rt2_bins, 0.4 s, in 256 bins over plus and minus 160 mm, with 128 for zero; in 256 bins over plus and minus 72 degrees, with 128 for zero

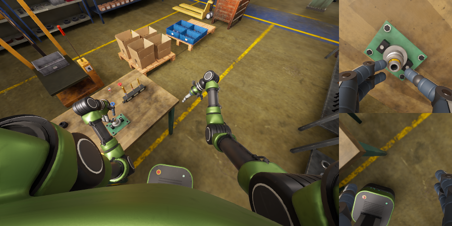R 663 -94 71, 12 5 -99, 38 -92 0, 126, tips 0 -75 146, 12 74 147, -12 74 147. L 404 439 112, -3 0 -100, 100 -1 -3, 29, tips 0 24 145, 12 -23 147, -12 -23 146. Camera 101 10 779, 50 7 -86, 14 -99 0

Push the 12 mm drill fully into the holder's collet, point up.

0 128 128 128 128 128 128 0 128 128 128 128 128 128 128 128 128 148 126 134 140 119 122 196 128 128 128 128 128 128 128 128 128
